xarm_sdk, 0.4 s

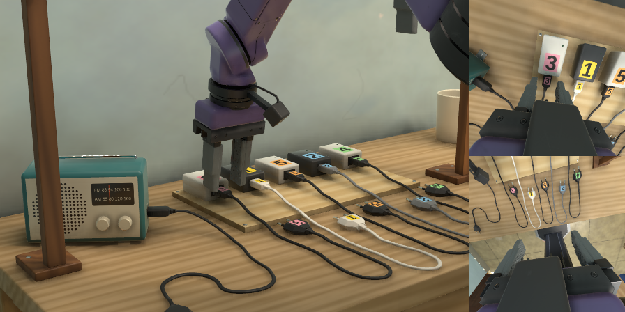R 359 9 292, 0 0 -100, 0 -100 0, 94. L 613 166 49, 17 0 -99, 2 -100 0, 38. Camera -326 769 393, 80 -53 -27, -55 -83 -1
right.set_servo_cartesian([359.3, 9.4, 291.7, -180.0, 0.0, -0.1])
right.set_gripper_position(850)
left.set_servo_cartesian([613.0, 166.4, 49.4, 179.7, -9.8, 1.3])
left.set_gripper_position(344)

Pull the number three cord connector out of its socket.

right.set_servo_cartesian([359.0, 9.2, 291.8, -180.0, 0.0, -0.1])
left.set_servo_cartesian([616.4, 165.8, 31.3, 179.7, -10.3, 1.4])
left.set_gripper_position(316)
